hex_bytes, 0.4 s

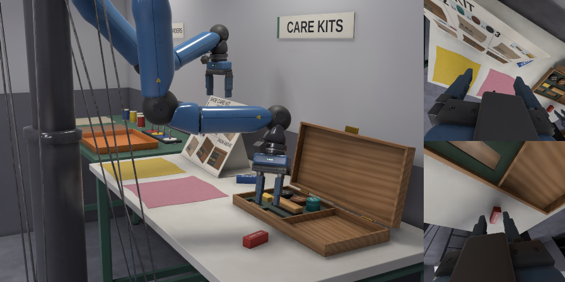R 149 429 1291, -13 94 -31, 92 0 -39, 38. L 27 213 1945, 0 100 0, 67 0 -74, 94. Base. Camera 525, 0 20 98, 100 0 0

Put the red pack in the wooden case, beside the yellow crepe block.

5A07CA8CF92B815B6397E800800800800800800000800800800
